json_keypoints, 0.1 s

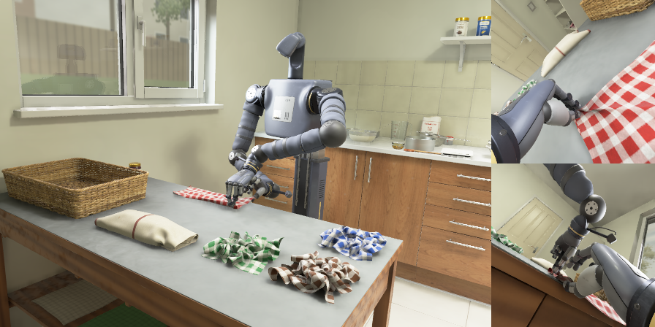R 410 109 27, 91 23 -35, 34 9 94, 28, tips 15 23 125, 24 64 126, 7 67 125, -10 40 66, -21 39 59. L 524 144 23, 15 2 -99, -98 -11 -15, 0, tips 15 -38 125, 25 -49 125, 7 -52 127, -10 -43 56, -22 -42 51. Base. Camera 1388 1188 463, -65 -73 -21, -75 66 4
{"right": {"points": [300.6, 81.5, 68.8, 401.6, 107.2, 4.6, 417.7, 111.4, 49.5], "thumb": [14.7, 22.9, 124.8], "index": [24.2, 64.1, 125.6], "middle": [6.6, 67.4, 125.1], "ring": [-9.9, 40.0, 66.0], "little": [-21.2, 39.1, 59.5]}, "left": {"points": [506.2, 141.7, 141.7, 513.8, 142.8, 21.5, 533.5, 144.9, 24.5], "thumb": [14.5, -37.7, 125.3], "index": [24.9, -48.6, 125.2], "middle": [6.7, -51.8, 126.9], "ring": [-10.2, -43.3, 55.8], "little": [-22.0, -42.1, 50.7]}, "base": [0.0, 0.0, 0.000]}

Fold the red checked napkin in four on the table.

{"right": {"points": [301.5, 81.6, 68.9, 405.9, 108.2, 14.3, 415.2, 110.7, 40.4], "thumb": [14.7, 29.3, 123.9], "index": [24.2, 58.1, 125.7], "middle": [6.6, 62.4, 125.1], "ring": [-9.9, 40.0, 66.3], "little": [-21.1, 39.6, 58.9]}, "left": {"points": [506.5, 141.7, 141.4, 514.1, 142.9, 21.2, 533.8, 145.0, 24.1], "thumb": [20.8, -80.3, 102.0], "index": [17.0, -29.8, 115.9], "middle": [3.8, -30.1, 113.2], "ring": [-10.4, -43.0, 55.4], "little": [-21.6, -42.1, 50.7]}}
